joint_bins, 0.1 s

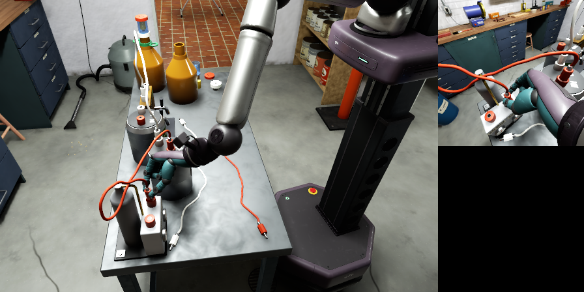R joints -3 85 30 65 55 -49 2, 757 148 155, 59 30 -75, 44 -90 0, 5, tips 18 32 124, 16 60 126, 7 45 63, -10 43 56, -22 42 51. Torso joints 896. Base. Camera 754 671 726, -24 -72 -65, -95 32 0

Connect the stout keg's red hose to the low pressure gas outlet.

128 128 128 128 128 128 128 23 128 126 128 128 130 128 128 128 128 128 128 128 128 128 128 128 128 128 128
